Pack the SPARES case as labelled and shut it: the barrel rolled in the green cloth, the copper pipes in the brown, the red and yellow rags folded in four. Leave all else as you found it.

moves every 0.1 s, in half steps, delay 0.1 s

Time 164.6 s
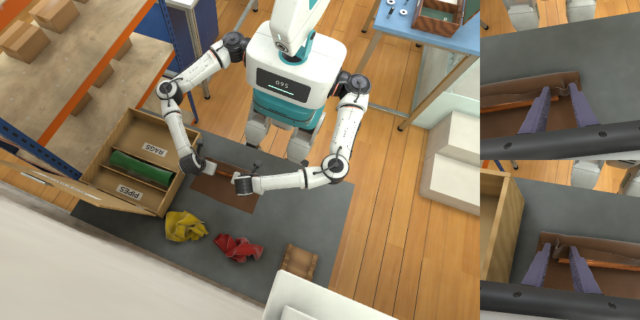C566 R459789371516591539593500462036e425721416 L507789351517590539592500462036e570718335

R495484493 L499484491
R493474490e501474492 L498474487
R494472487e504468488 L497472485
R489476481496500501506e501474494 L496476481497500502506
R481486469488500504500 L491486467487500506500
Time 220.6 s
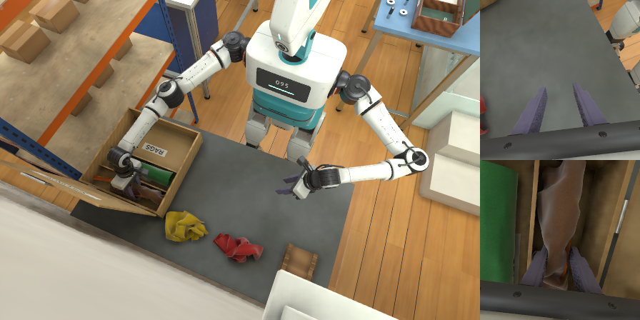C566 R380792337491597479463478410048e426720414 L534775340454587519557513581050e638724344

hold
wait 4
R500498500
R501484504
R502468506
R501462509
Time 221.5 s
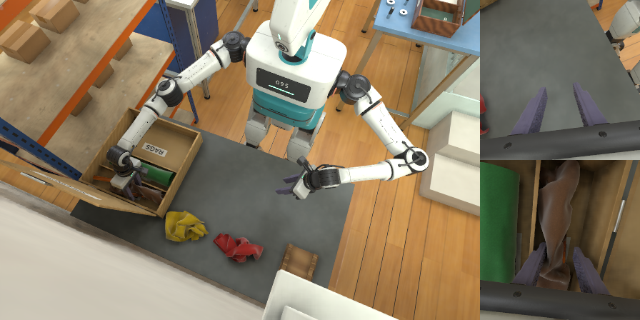C566 R380789338491598480463478410050e426720415 L534775340454587519557513581050e638724344

R503462508
R503460508
R504460509499500498540
R507460510496500501540
R511460512494500502540
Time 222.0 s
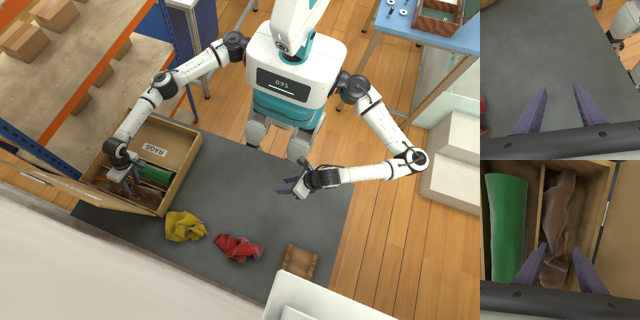C566 R381778340491597479463477410050e421716421 L534775340454587519557513581050e638724344

R515460514494500502540
R515460514491500501539
R513460515491500501500
R513460515494500502500
R514458512494500502500
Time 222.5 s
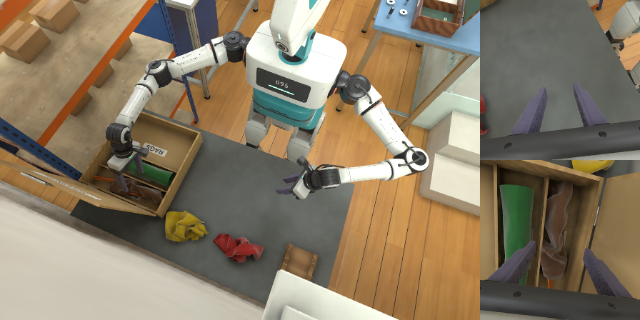C566 R384767344488595472464469412090e415714433 L534775340454587519557513581050e638724344

R513462511494500502500
R507476510496498501500
R502492503
hold
hold
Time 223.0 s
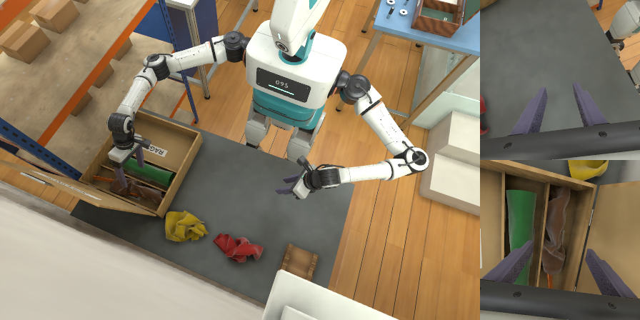C566 R387761346487594468465465413100e413712440 L534775340454587519557513581050e638724344

hold
hold
R496514498504500499460
R490526497509502496460
R489532495511502495460
R489530495512500496500
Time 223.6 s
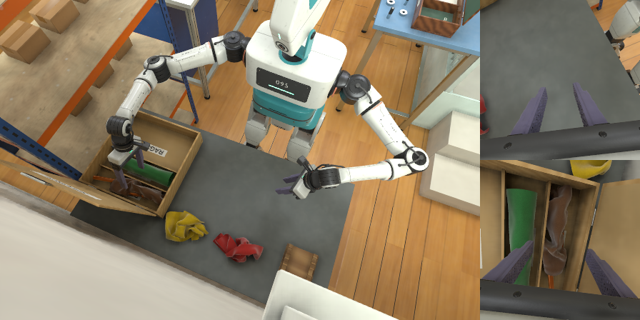C566 R386764346489595471464469412100e414712436 L534775340454587518557513581050e638724344

R489528495512500496500
R489528495510500497471
R492530496506500498500
R495530493
R497530492
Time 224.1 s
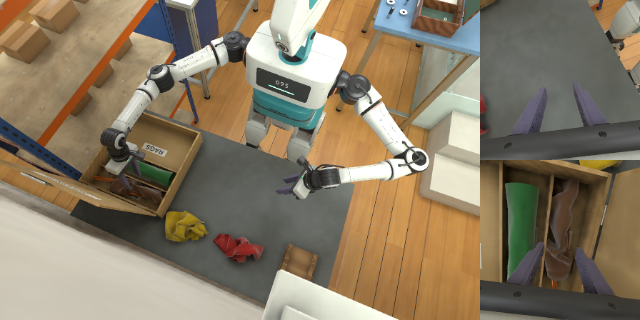C566 R383772345493598481463479410056e418713426 L534775340454587518557513581050e638724344

R497528495
R498530494
R498528494
R498516497
hold
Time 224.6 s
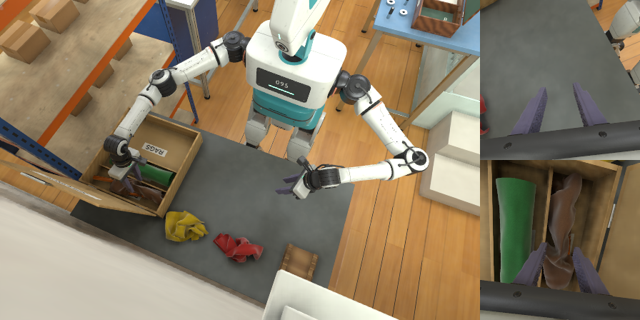C566 R382780343493598481463479410050e419716424 L534775340454587519557513581050e638724344

hold
R500500500500500500460
R500500500500500500460
R500500500500500500460
R500500500
hold
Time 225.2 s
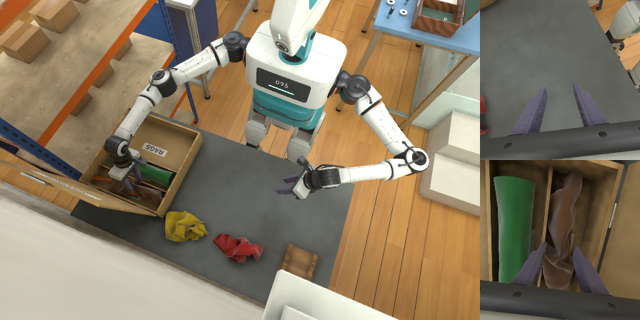C566 R382780343492598480463479410040e419717424 L534775340454587519557513581050e638724344

R500500500500500500471
hold
hold
hold
hold
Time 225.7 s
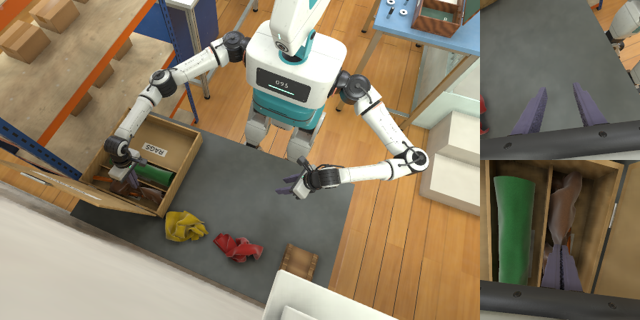C566 R382780343492598480463479410002e419717424 L534775340454587519557513581050e638724344

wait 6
R500492497498500501500
R499484496
R499480496497500502500
R499478496
R498478497496500501500
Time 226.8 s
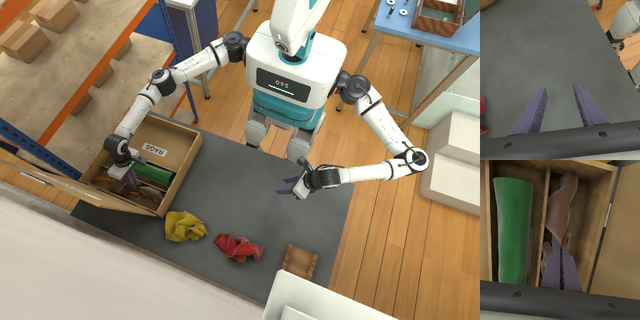C566 R382777342491597479463477410002e419716425 L534775340454587519557513581050e638724344

R499478496496500501500
R499476496495500503500
R499476496
R499478498496500501500
R500480497496500501500
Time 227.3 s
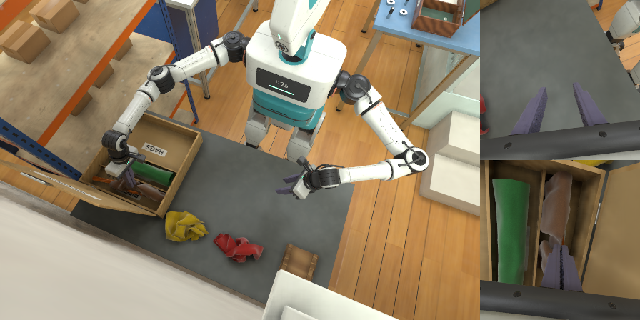C566 R382772341490596476463474411002e418714426 L534775340454587519557513581050e638724344

R498478497497500502500
R499478496497500502500
R499478496497500502500
R498480497497500502500
R499488498
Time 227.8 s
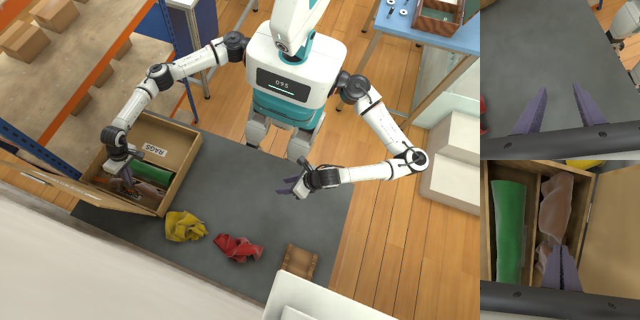C566 R381766340488595473464470412002e417712428 L534775340454587519557513581050e638724344

hold
hold
hold
hold
hold
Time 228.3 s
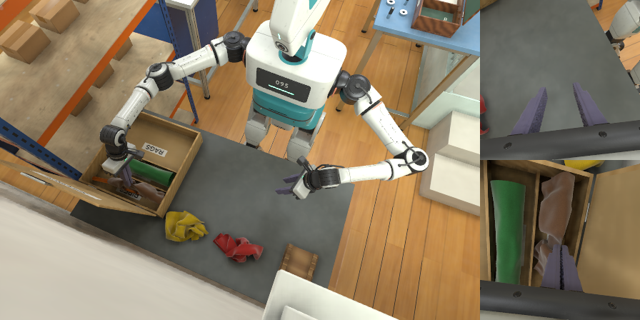C566 R381765340488595472464470412002e417712428 L534775340454587519557513581050e638724344

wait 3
R500490500497500500500
R500484500496500501500
R499480498
R499482498497500502500
R500482500
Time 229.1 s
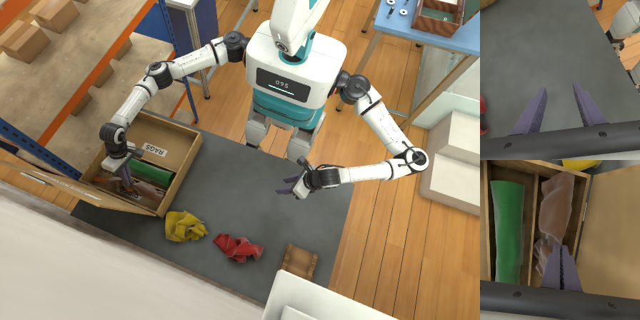C566 R381763340488595470464468412002e417711429 L534775340454587519557513581050e638724344

R500482500497500500500
R500480500497498500500
R500482500497498502500
R500482500497500502500
R500482500
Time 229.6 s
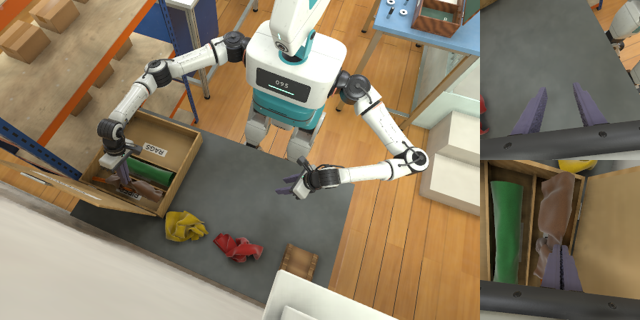C566 R381759340487594468465466413002e416710430 L534775340454587519557513581050e638724344

R499482498497500500500
R499482498496500501500
R500482500
R500482500497500502500
hold
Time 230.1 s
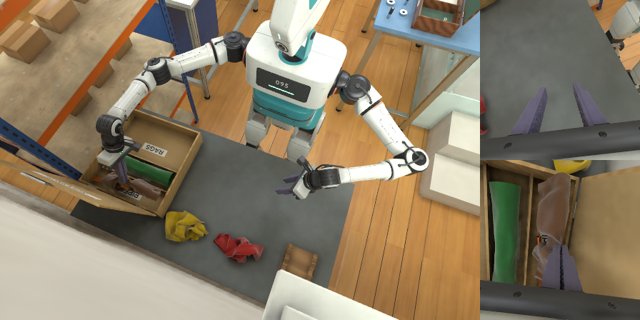C566 R381754340486593466465463414002e415709431 L534775340454587519557513581050e638724344

R500496500
hold
hold
hold
hold
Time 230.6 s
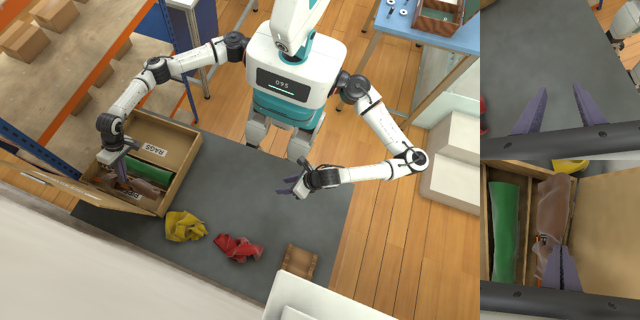C566 R381753339486593465465462414002e415708432 L534775340454587519557513581050e638724344

hold
hold
hold
R505490504502500499500
R511482505503500498500
R512476504503500498500
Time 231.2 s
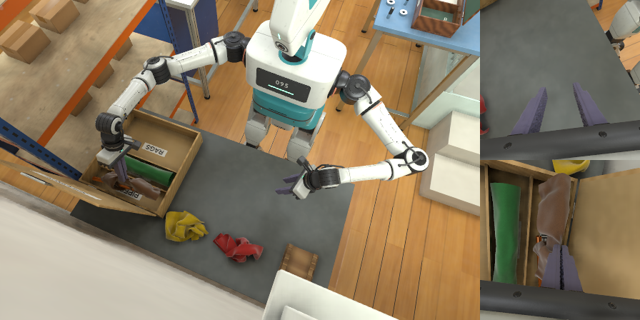C566 R381752340486593466465463414002e415708432 L534775340454587519557513581050e638724344

R513478505504500499500
R523484505504500499500
R535492507502500499500
R539494507
R539494507
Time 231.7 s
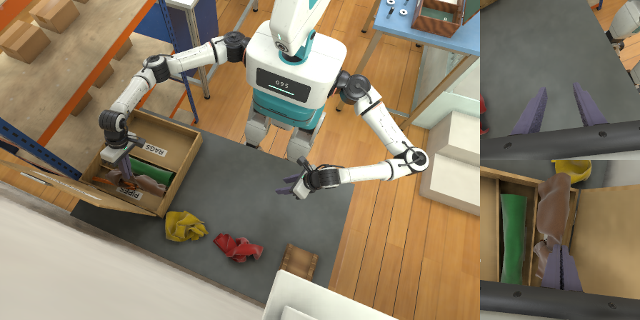C566 R388748341487594468464466413002e415706432 L534775340454587519557513581050e638724344

R539494507
R542494507
R546496506503500498500
R550498509505500497500
R553500506506500498500
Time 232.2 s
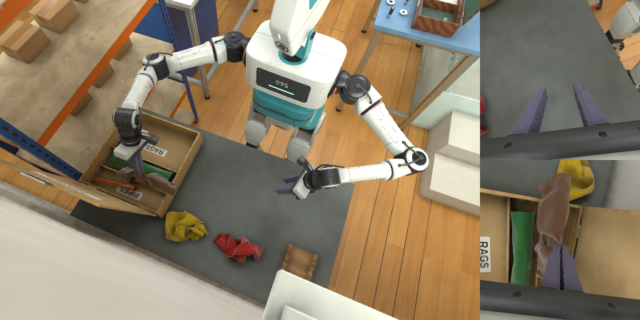C566 R400747343488595470464467413002e414707435 L534775340454587519557513581050e638724344

R553500506506500498500
R553498506505500497500
R553498506505500497500
R553498506506500498500e504490492
R556498507508500497500
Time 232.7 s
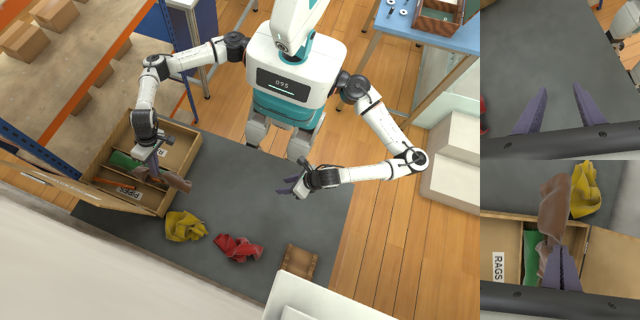C566 R414747345490596474463472411002e415706433 L534775340454587519557513581050e638724344

R555496508507500495500
R553498506505498497500
R553498506506498498500
R553498506506500498500
R553500506506500498500
